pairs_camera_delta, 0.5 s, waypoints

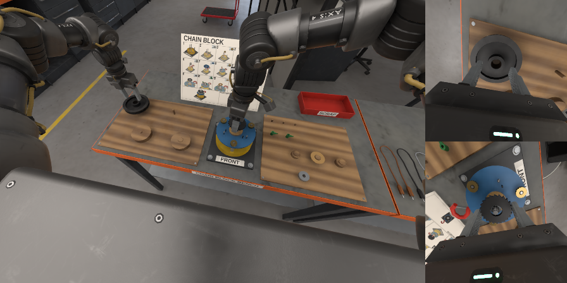R 94 -74 562, 0 52 86, -39 79 -48, 65. L -391 -219 734, 0 52 85, 98 19 -11, 58. Base. Camera 589, 0 -52 -86

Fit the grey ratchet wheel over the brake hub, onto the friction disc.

R: position x=+0 y=+15 z=+27 grip=-11 | L: position x=+0 y=+0 z=+0 | base forward=+0 left=+0 turn_left=+0.0
